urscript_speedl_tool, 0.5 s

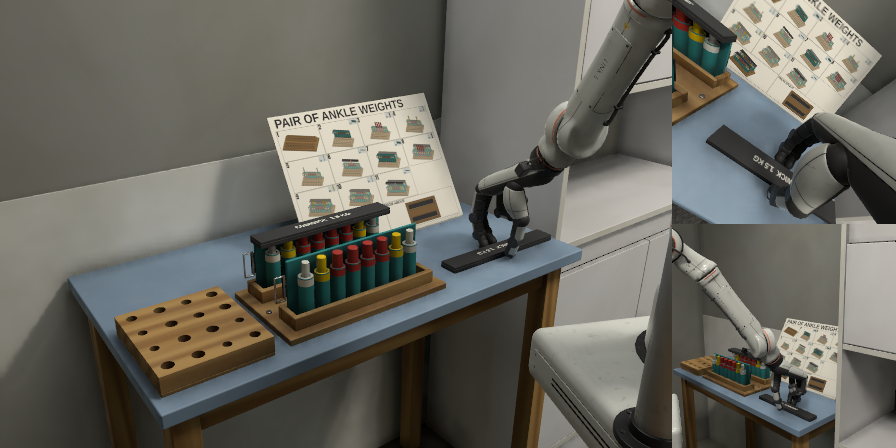R 321 535 1194, 0 100 0, -56 0 83, 38, tips 22 34 177, 34 94 179, 9 93 178, -14 57 94, -30 55 84. Base. Camera 1357, -1 38 93, 100 1 0

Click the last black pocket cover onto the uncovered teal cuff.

speedl(in_tool([0.001, 0.000, -0.047, 0.00, 0.00, 0.00]), a=5)
rq_move(217)
set_thumb([0.002, 0.021, -0.004])
set_index([-0.001, -0.007, -0.002])
set_middle([0.000, -0.009, -0.003])
set_ring([0.000, 0.000, -0.006])
set_little([0.001, 0.001, -0.005])
set_base([0.000, 0.000, 0.000])
